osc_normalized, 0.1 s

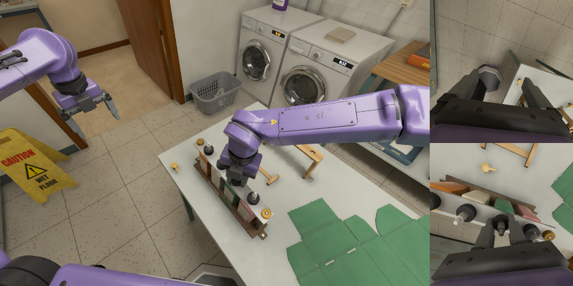R 390 -19 157, -1 0 -100, -26 -96 0, 32. L 464 401 257, 0 1 -100, 79 -61 -1, 94. Base. Camera 125 10 650, 62 8 -78, 13 -99 0

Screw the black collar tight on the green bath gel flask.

[0.000, 0.000, 0.000, -0.003, -0.004, -0.328, 1.00, 0.000, 0.000, 0.000, 0.000, 0.000, 0.000, -1.00, 0.000, 0.000, 0.000]
